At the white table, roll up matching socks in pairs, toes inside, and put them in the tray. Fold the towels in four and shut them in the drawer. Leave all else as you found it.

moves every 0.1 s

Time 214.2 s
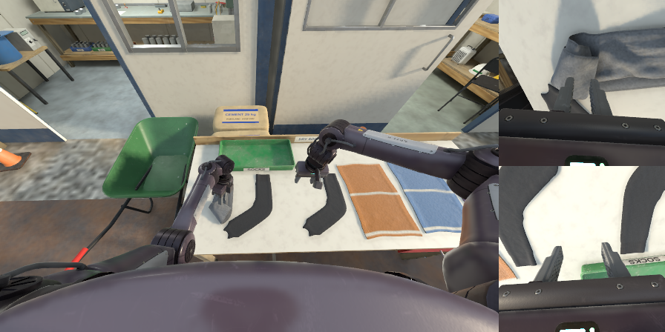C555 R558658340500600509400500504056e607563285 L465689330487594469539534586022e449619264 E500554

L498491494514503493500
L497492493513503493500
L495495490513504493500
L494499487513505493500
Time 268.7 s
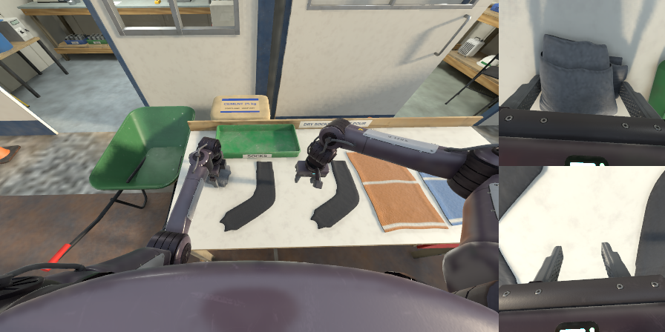C555 R558658340500600509400500504056e607563285 L462673357501600503513497599110e446619265 E500554

L500501500498500500500
L500500499
hold
hold
hold
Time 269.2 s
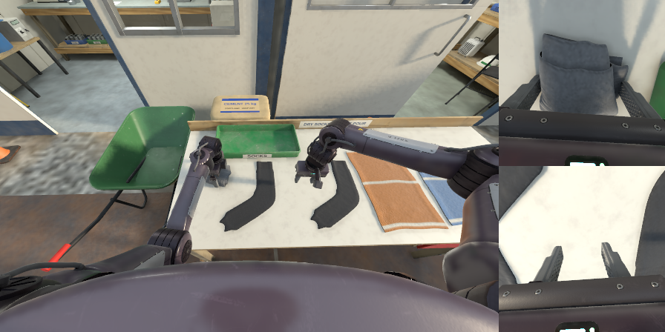C555 R558658340500600509400500504056e607563286 L462673357501600501513499599110e447618267 E500554

L499500499500500500480
hold
hold
hold
hold
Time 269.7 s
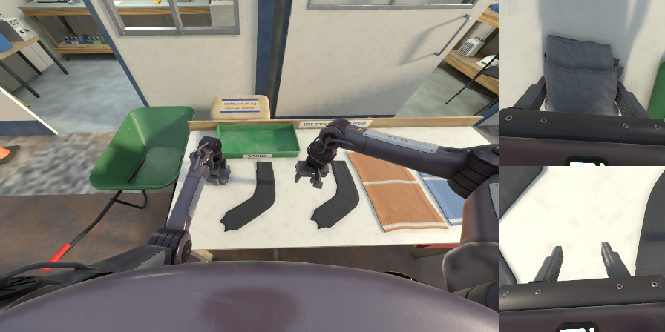C555 R558658340500600509400500504056e607563285 L462673357501600502513498599090e447618267 E500554

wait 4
L499500498500500500490
L499500498500500500490
L499500499500500500490
L499500499500500500490
